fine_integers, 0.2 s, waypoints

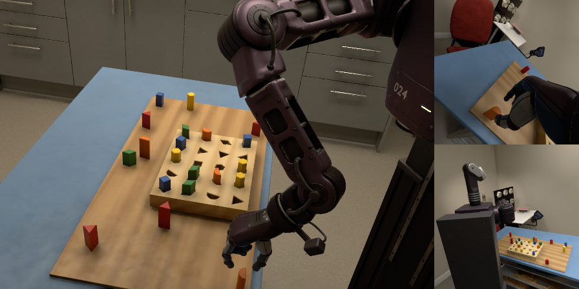R 414 41 76, 0 0 -100, 91 -43 0, 18, tips 13 18 104, 13 61 106, 5 36 62, -8 34 55, -18 33 50. Base. Camera 676 475 675, -33 -75 -58, -93 35 8
41399,4107,7641,-26490,-16822,-3,1847,1252,1754,10421,1274,6073,10550,547,3649,6246,-845,3407,5532,-1774,3308,4958,0,0,0

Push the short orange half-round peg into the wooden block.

41395,4101,5514,-26625,-16745,-46,1163,1252,2154,10421,1274,5473,10550,518,3663,6191,-849,3424,5531,-1788,3311,4918,-1,-1,-1
